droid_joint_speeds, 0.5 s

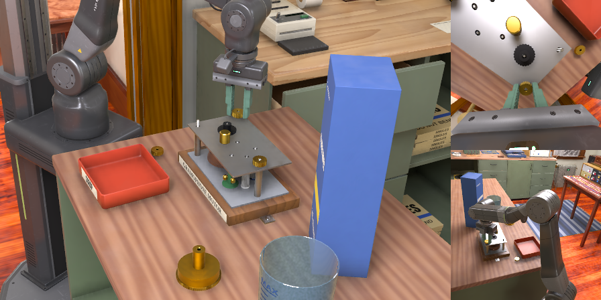R joints -12 28 77 0 75 -97, 557 41 123, 0 0 -100, -95 -33 0, 27. Torso joints 482. Base. Camera 1363 -1047 850, -52 68 -52, 78 63 3

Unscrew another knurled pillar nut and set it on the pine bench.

[0.00, -0.01, 0.01, 0.00, -0.01, -2.03, 0.67, 0.000, 0.000, 0.000, 0.000]
